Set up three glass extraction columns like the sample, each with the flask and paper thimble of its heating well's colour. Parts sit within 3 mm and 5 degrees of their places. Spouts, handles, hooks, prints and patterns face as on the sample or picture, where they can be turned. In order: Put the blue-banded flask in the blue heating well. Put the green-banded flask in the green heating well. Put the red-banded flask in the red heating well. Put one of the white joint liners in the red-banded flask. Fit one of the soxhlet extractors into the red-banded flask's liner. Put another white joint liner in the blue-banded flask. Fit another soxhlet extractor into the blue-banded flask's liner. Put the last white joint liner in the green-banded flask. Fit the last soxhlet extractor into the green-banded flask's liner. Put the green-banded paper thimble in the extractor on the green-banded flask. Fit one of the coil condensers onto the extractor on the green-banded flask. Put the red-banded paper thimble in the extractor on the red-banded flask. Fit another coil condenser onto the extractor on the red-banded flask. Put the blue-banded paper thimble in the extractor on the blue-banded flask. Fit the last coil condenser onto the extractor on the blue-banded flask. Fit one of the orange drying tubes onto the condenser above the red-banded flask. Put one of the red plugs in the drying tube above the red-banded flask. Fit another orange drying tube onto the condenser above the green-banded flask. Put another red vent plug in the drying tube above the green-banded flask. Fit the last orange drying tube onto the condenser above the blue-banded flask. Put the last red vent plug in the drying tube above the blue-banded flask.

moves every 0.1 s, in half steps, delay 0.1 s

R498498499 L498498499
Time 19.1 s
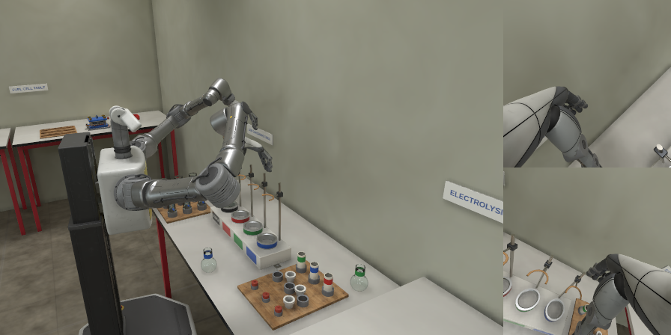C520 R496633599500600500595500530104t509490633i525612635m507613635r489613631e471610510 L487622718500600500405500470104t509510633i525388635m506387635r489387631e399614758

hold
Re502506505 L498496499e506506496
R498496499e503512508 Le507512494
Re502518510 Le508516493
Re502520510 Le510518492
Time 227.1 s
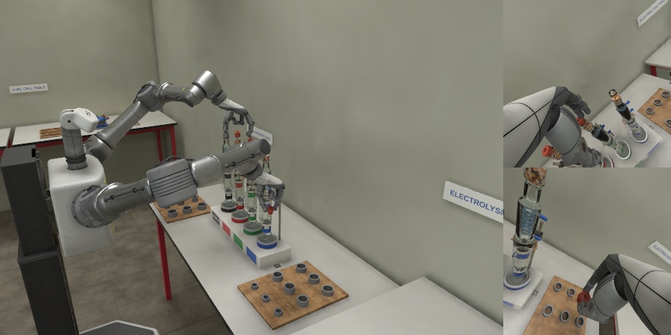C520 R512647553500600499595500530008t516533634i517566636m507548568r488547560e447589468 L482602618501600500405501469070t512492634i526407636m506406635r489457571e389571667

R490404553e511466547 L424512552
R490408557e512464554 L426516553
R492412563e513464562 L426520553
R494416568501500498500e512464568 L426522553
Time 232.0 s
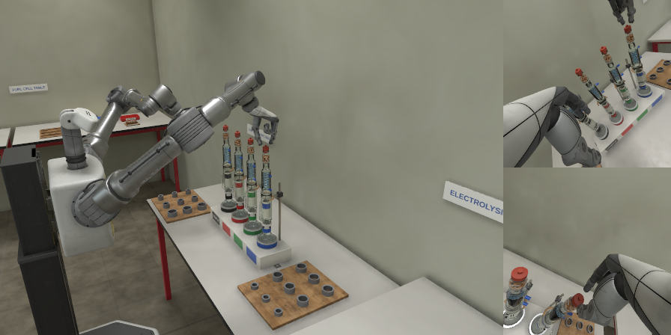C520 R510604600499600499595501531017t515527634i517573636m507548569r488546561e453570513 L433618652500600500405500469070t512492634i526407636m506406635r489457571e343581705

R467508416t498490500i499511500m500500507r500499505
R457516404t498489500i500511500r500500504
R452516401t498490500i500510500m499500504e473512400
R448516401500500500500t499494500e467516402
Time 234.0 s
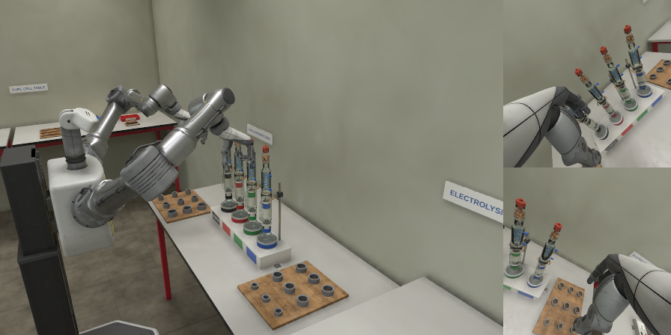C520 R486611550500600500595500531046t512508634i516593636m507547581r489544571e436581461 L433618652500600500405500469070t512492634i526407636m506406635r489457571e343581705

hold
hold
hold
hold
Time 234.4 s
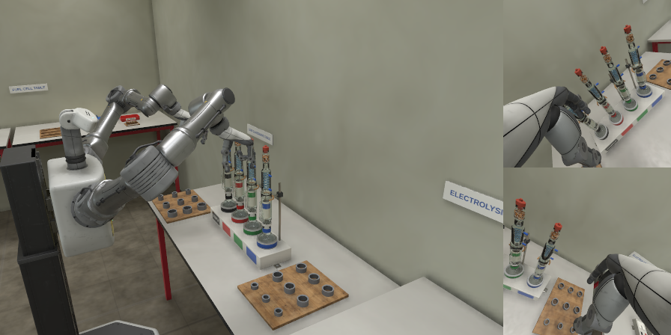C520 R486611550500600500595500531046t512508634i516593636m507547581r489544571e436581462 L433619652500600500405500469070t512492634i526407636m506406635r489457571e343581705

done
